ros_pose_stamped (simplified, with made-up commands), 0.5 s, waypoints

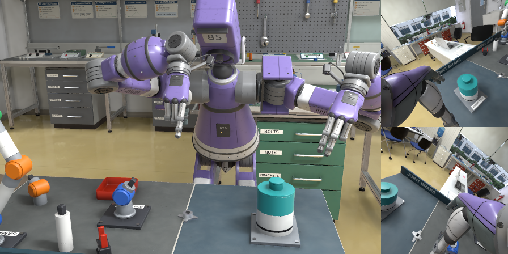R 530 -79 251, 0 0 -100, 100 0 0, 72, tips 15 -12 123, 15 105 124, 6 44 75, -10 40 66. L 534 288 222, -4 -26 -97, -97 25 -2, 96, tips 15 12 123, 24 -105 124, 6 -106 125, -10 -40 66. Base. Camera 1545 90 558, -95 -14 -29, -14 99 -1
right_pose: {position: {x: 0.5298, y: -0.0792, z: 0.2509}, orientation: {x: 0.708, y: 0.706, z: 0.000, w: 0.000}}
right_gripper: {position: 0.0718}
right_thumb: {thumb_x: 0.0151, thumb_y: -0.0123, thumb_z: 0.1230}
right_index: {index_x: 0.0152, index_y: 0.1054, index_z: 0.1237}
right_middle: {middle_x: 0.0059, middle_y: 0.0435, middle_z: 0.0748}
right_ring: {ring_x: -0.0098, ring_y: 0.0404, ring_z: 0.0662}
left_pose: {position: {x: 0.5338, y: 0.2881, z: 0.2224}, orientation: {x: 0.607, y: -0.784, z: 0.089, w: 0.097}}
left_gripper: {position: 0.0960}
left_thumb: {thumb_x: 0.0151, thumb_y: 0.0123, thumb_z: 0.1230}
left_index: {index_x: 0.0239, index_y: -0.1054, index_z: 0.1243}
left_middle: {middle_x: 0.0061, middle_y: -0.1062, middle_z: 0.1253}
left_ring: {ring_x: -0.0100, ring_y: -0.0404, ring_z: 0.0662}
base: {forward: 0.0000, left: 0.0000, turn_left: 0.000}

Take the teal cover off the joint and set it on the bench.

right_pose: {position: {x: 0.5298, y: -0.0795, z: 0.2508}, orientation: {x: 0.708, y: 0.707, z: 0.000, w: 0.000}}
right_gripper: {position: 0.0719}
right_thumb: {thumb_x: 0.0149, thumb_y: -0.0120, thumb_z: 0.1231}
right_index: {index_x: 0.0150, index_y: 0.1057, index_z: 0.1242}
right_middle: {middle_x: 0.0060, middle_y: 0.0435, middle_z: 0.0747}
right_ring: {ring_x: -0.0097, ring_y: 0.0407, ring_z: 0.0663}
left_pose: {position: {x: 0.5932, y: 0.1654, z: 0.2424}, orientation: {x: 0.498, y: -0.867, z: 0.001, w: 0.000}}
left_thumb: {thumb_x: 0.0150, thumb_y: 0.0120, thumb_z: 0.1231}
left_index: {index_x: 0.0231, index_y: -0.1057, index_z: 0.1242}
left_middle: {middle_x: 0.0060, middle_y: -0.1062, middle_z: 0.1253}
left_ring: {ring_x: -0.0102, ring_y: -0.0398, ring_z: 0.0665}
base: {forward: -0.0001, left: -0.0001, turn_left: 0.000}
